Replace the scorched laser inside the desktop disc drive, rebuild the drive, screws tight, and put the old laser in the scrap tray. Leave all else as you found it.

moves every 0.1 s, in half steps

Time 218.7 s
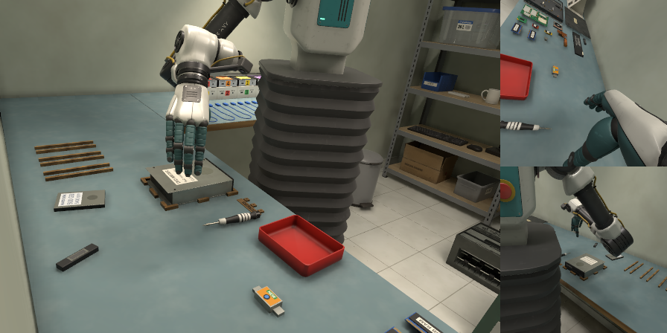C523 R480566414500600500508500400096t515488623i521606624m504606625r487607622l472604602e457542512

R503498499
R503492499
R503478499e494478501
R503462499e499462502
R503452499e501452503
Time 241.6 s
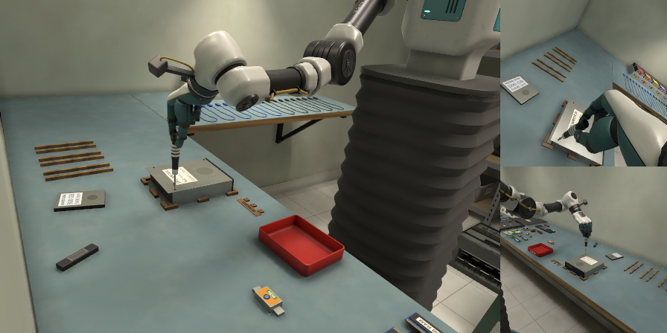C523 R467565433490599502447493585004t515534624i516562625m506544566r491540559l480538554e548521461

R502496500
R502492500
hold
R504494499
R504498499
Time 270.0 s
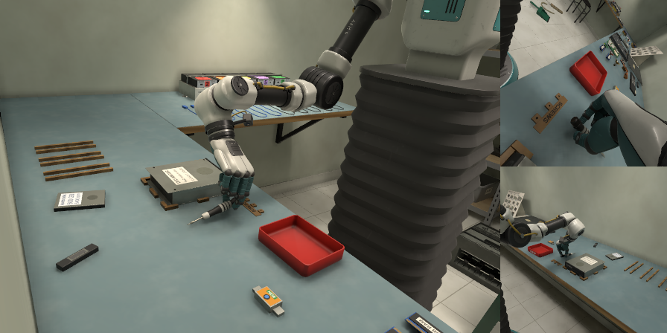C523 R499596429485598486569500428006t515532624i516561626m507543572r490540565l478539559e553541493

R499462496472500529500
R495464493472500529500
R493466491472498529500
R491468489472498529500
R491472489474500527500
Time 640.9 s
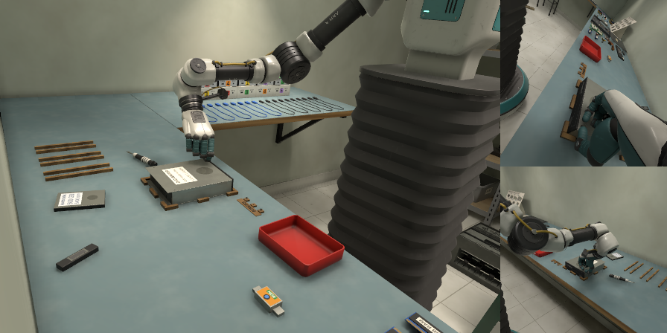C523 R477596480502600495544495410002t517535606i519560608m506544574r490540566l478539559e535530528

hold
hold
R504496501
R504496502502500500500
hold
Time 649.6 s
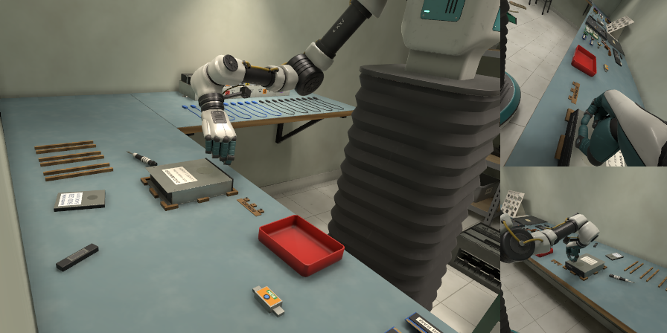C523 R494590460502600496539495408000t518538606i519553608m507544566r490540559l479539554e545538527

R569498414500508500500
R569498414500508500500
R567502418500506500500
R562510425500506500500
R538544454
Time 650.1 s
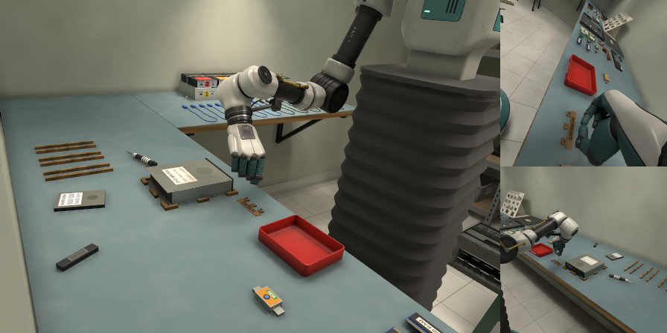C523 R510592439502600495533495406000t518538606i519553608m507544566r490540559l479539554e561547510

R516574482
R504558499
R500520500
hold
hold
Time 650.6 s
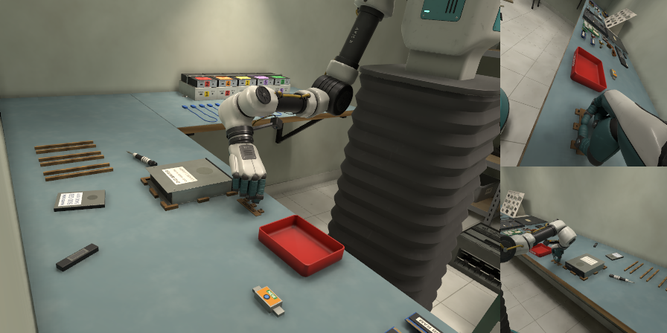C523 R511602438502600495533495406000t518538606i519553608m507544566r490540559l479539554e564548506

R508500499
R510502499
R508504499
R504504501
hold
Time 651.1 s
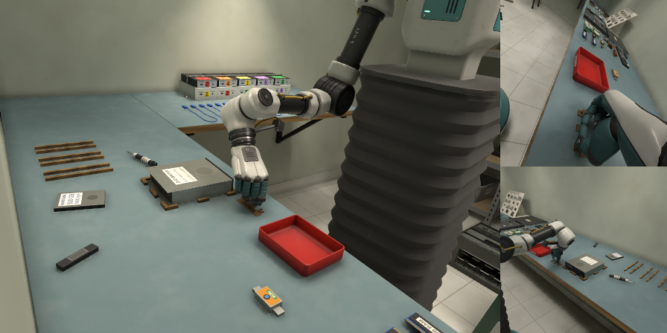C523 R512603438502600495533495406000t518538606i519553608m507544566r490540559l479539554e565548506

hold
hold
R502498498
R502500500
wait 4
R502498498
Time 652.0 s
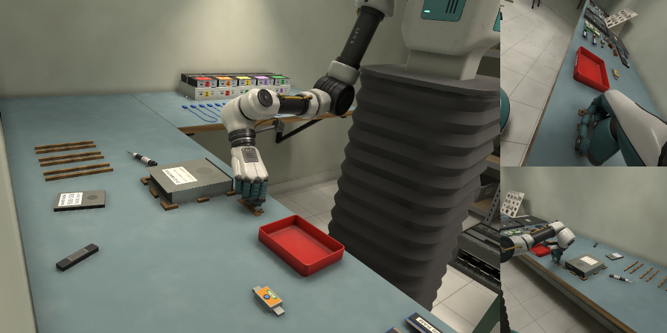C523 R512604438502600495533495406000t518538606i519553608m507544566r490540559l479539554e565548507

hold
hold
hold
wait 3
R502498498
R502496496
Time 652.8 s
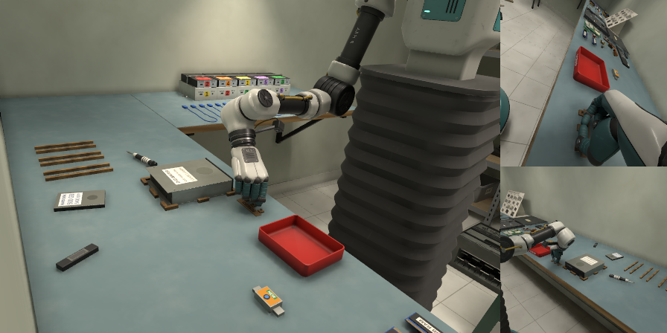C523 R512604438502600495533495406000t518538606i519553608m507544566r490540559l479539554e565548506

hold
hold
R500498500
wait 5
R502500500
hold
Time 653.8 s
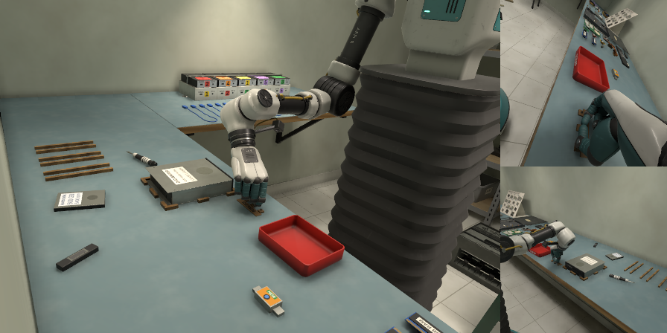C523 R512604438502600495533495406000t518538606i519553608m507544566r490540559l479539554e565548506

hold
Rl500499501
R502498500
Rt500502499
hold
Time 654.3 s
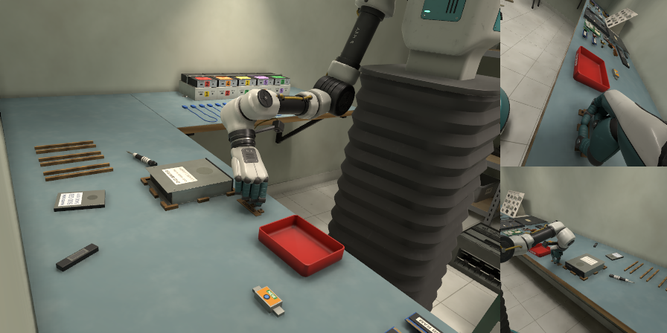C523 R512604438502600495533495406000t518538606i519553608m507544566r490540559l479538554e565548506

hold
R502498498
hold
R502498500
R502498500
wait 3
R502498498
hold
hold
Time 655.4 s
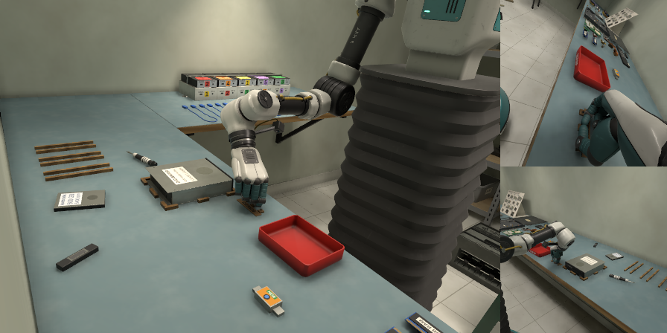C523 R512604438502600495533495406000t518538606i519553608m507544566r490540559l479538554e565548506

hold
R502498500
R502500500
hold
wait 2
Rt500501499i500499499
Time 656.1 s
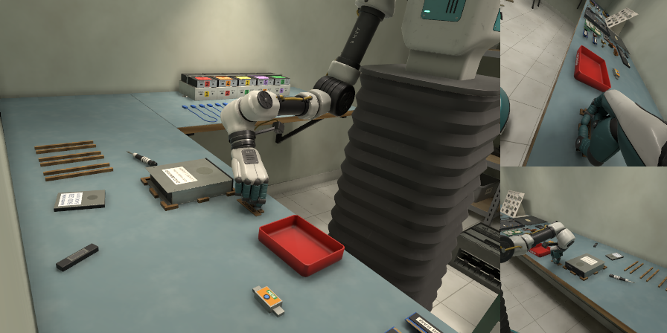C523 R512605438502600495533495406000t517538606i519552608m507544566r490540559l479538554e565548506

Rt500501500i500500501
Rt500498500i500502500
Rt500496500i500504500
hold
Rt500499500i499504500m500499503r500500502l500500502
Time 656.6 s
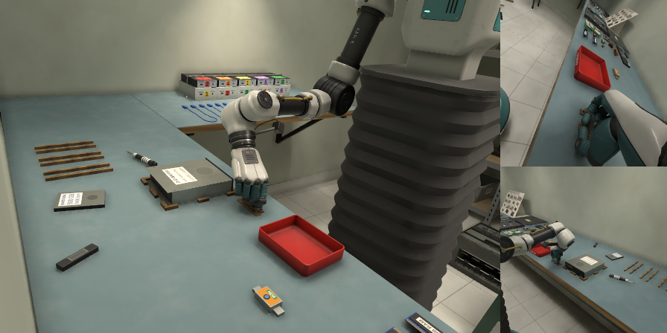C523 R512605438502600495533495406000t517535606i519556608m506544566r490540559l479538554e565548506

Rm500500506r500500504
Rm500500506r500500504l500501504
Rm500500502r500501503
Rm500500502r500500502l500501503
Rt500500501m500500502r500500502
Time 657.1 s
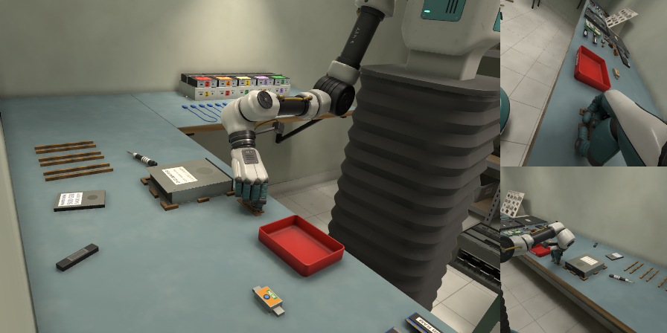C523 R512605438502600495533495406001t517535606i518558608m507543572r491540564l478539559e565548506

R500490498
R500478498
R502474500
hold
R502494500
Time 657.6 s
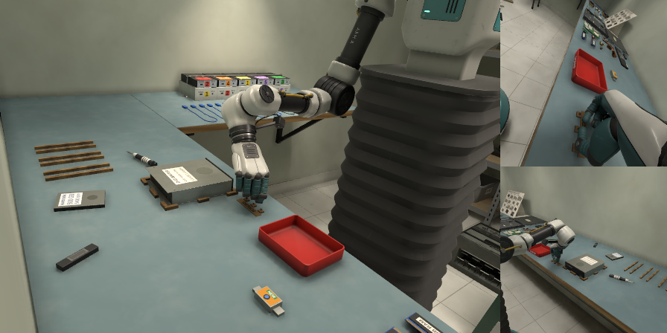C523 R512601438502600495533495406001t517535607i518559608m507543574r491540565l478539560e565548507

hold
hold
R500460498m500500501
R502424498
R502406498
R502414500
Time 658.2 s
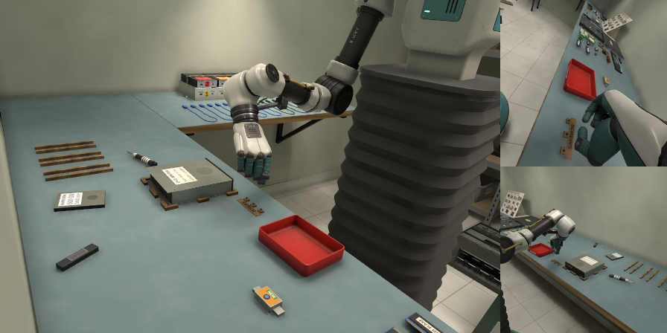C523 R512587438502600495533495406001t517535607i518558608m507543574r491540565l478539560e564548508

R502442500
R502478498
hold
hold
hold
Rt500497504i499505506m499500504
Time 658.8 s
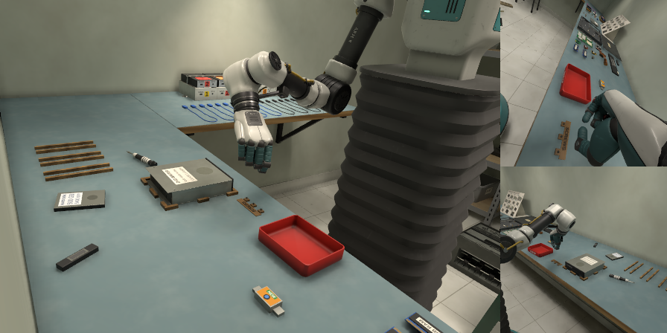C523 R512582438502600495533495406001t517535607i518558608m507543574r491540565l478539560e563547508

Rt500485513i498518515m499504521
Rt500471518i500534517m498527543
Rt500463512i505536509m497551544
Rt499469503i506524501m500556526
Rt498481498i505511498m503534506
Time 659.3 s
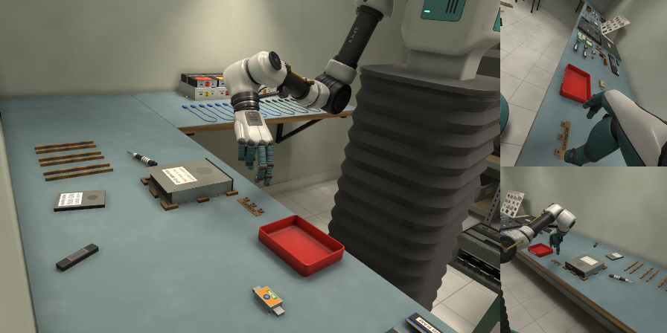C523 R512582438502600495533495406084t517496625i521600625m504589626r491540565l478539560e563547508

Ri503506499m503517500
hold
hold
R493496537511518491500t500505501i500492501m500493500
R484494575522536483500t500511501i500488501m500488500
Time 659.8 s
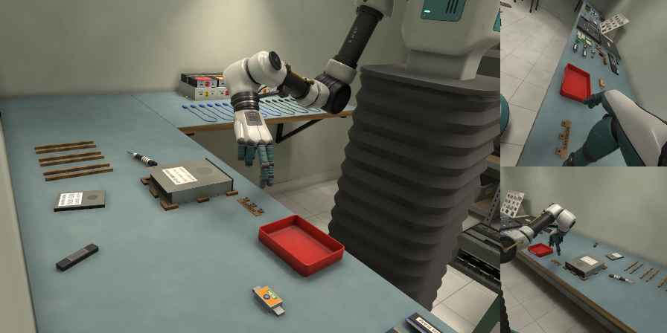C523 R512582441504600498529497404096t515489623i524603625m507604626r491540565l478539560e562547511

R478494594527544479500t500515501i500487500m500489500
R478494594527544477500t499513500i500489500m500488500
R476494592529546477500t499512500i500488500m500488500
R477494588529548477500t500513500i500488500m500488500
R475496586531550478500t500513500i500488500m500488500
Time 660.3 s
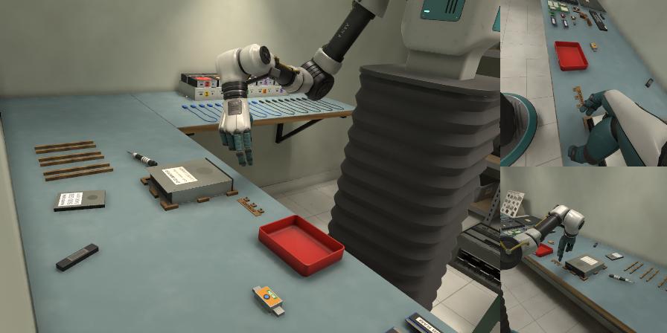C523 R506581466528595516489520403058t515510624i524582625m506584626r491540565l478539560e554541532

R471496587531552480500t500511500i500488500m500488500
R469496587533554480500t500509500i500488500m500487500
R467496587533558480500t500509500i500493500m500488500
R465496584531560480500t500509500i500494500m500494500
R463496584531564480500t500503500m500496500
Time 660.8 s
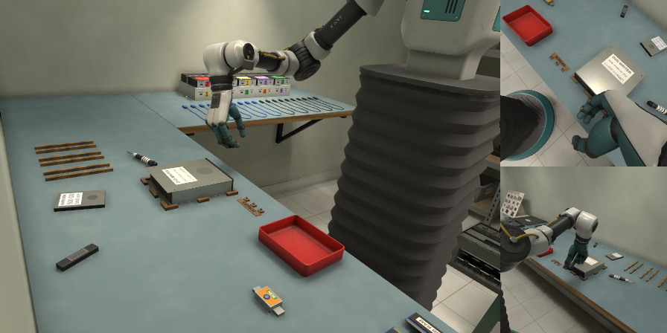C523 R498580490555581520452551429026t515526625i524567626m506566626r491540565l478539560e545529549

R461496584531568482500t500501500i500499500
R459496584532570484500t501505499i500497499m500496499l501500499
R457494581530572484500t500501500i500499500m500499500l501500500
R457494581528576483500t500501500m500501500
R455494581528578485500
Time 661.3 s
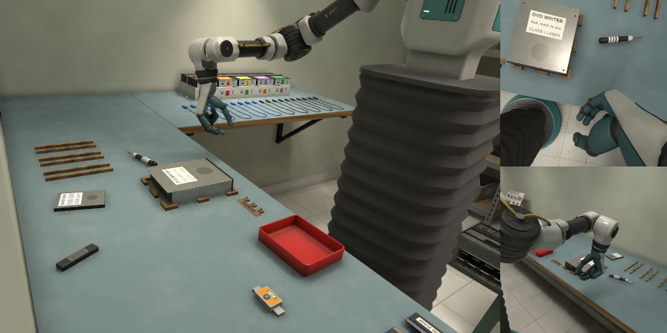C523 R488579511574567497433573485020t515529624i524564625m506564625r491540565l479539560e538517558

R458494577526576489500
R474494547517550494500
R492496517
hold
hold
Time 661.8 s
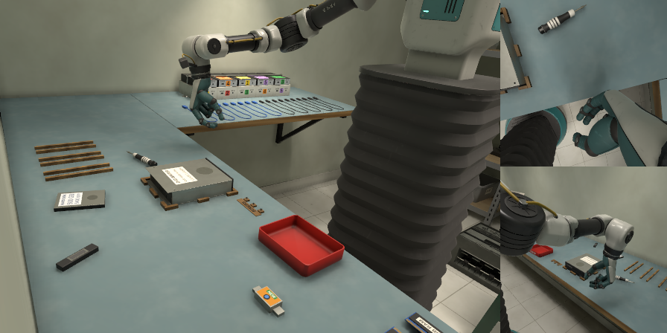C523 R482579521573564478438576519021t515529624i524564626m506565626r491540565l479539560e535512561

hold
hold
B500499502
B499495509
B497490519
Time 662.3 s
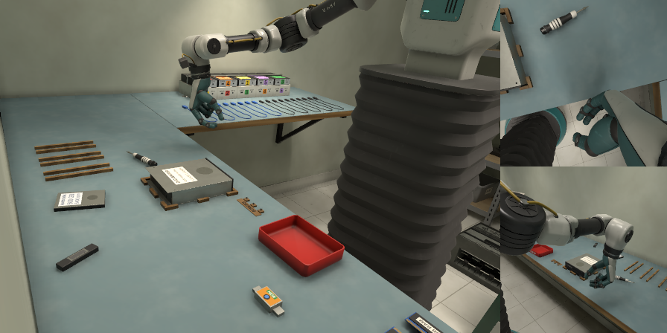C523 R481579520573565479438576518021t515529624i524564626m506565626r491540565l479539560e534512560

B495485528
B494481537
B493476546
B492472554
B492468561
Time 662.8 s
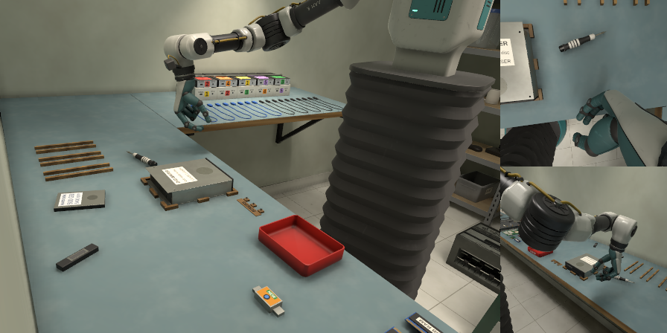C523 R471579509576565490436576508021t515529624i524564626m506565626r491540565l479539560e518512557

B492465567
B491463571
B490461574
B490460577
B490460577
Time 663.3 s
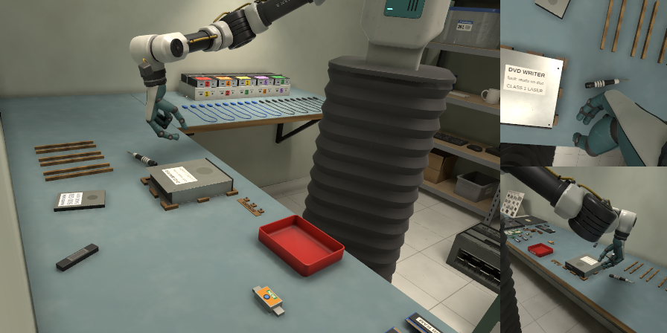C523 R457579486576565511436576490021t515529624i524564626m506565626r491540565l479539560e489512544

B490460576
B490460575
B491463571
B492465568
B492468562
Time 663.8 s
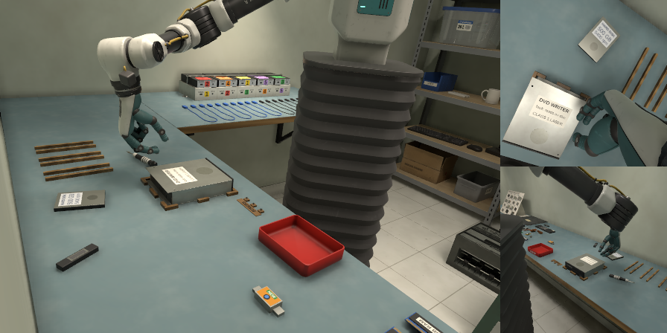C523 R450579459570564531441576473021t515529624i524564626m506565626r491540565l479539560e465512523

B492471555
B493476547
B495480539
B496484531
B497489521
